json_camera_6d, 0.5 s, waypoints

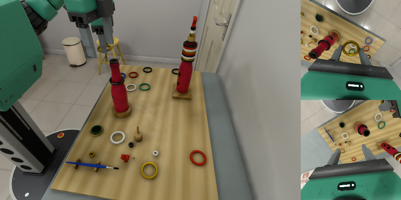R -131 -146 432, 0 72 69, 38 -64 67, 71. L -177 -209 628, -1 73 68, -12 -68 72, 54. Base. Camera 542, 1 -73 -69
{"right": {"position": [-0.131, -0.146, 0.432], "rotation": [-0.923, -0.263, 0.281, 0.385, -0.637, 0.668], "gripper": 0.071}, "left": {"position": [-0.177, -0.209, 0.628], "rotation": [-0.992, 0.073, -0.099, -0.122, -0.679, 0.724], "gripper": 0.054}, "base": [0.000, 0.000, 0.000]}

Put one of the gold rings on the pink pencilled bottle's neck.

{"right": {"position": [-0.164, -0.031, 0.402], "rotation": [-0.923, -0.264, 0.280, 0.385, -0.635, 0.670], "gripper": 0.071}, "left": {"position": [-0.136, -0.167, 0.538], "rotation": [-0.977, 0.132, -0.168, -0.212, -0.676, 0.705], "gripper": 0.045}, "base": [0.000, 0.000, 0.000]}
